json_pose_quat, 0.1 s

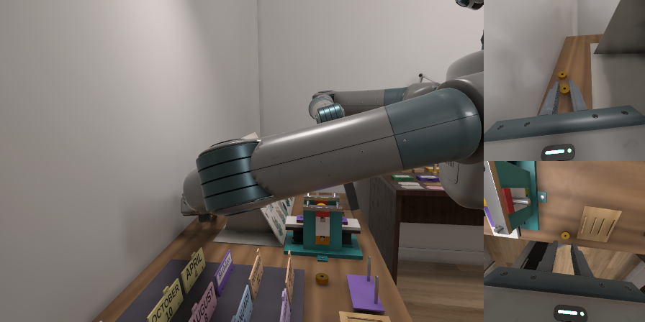R 329 -123 74, -26 -5 -96, 17 -99 0, 34. L 768 -47 18, 36 -79 -50, -91 -42 0, 24. Camera 281 793 363, 39 -90 -17, -92 -39 -3
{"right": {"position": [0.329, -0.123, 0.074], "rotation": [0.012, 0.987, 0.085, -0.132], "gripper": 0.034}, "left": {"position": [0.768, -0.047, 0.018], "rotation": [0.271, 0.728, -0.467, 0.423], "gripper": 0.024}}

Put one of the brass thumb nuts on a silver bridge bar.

{"right": {"position": [0.329, -0.123, 0.055], "rotation": [0.011, 0.988, 0.085, -0.132]}, "left": {"rotation": [0.270, 0.728, -0.467, 0.422], "gripper": 0.000}}
